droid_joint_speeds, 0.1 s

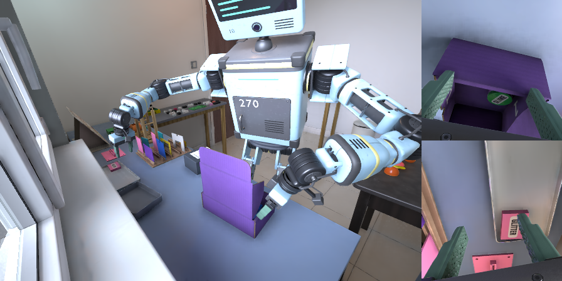R joints 81 75 -75 85 69 -81 108, 444 -601 112, -2 -26 -96, 100 -10 1, 62. L joints 78 47 -75 102 87 -68 -50, 450 155 86, -7 -44 -89, 99 -15 0, 90. Torso joints 456. Base. Camera 944 280 552, -76 -51 -41, -53 85 -7

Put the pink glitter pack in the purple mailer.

[-0.06, -0.41, 0.07, -1.17, 0.03, 0.15, -0.14, 0.44, 0.00, 0.00, 0.00, 0.00, 0.00, 0.00, 0.00, 0.18, 0.001, 0.000, 0.000, 0.00]
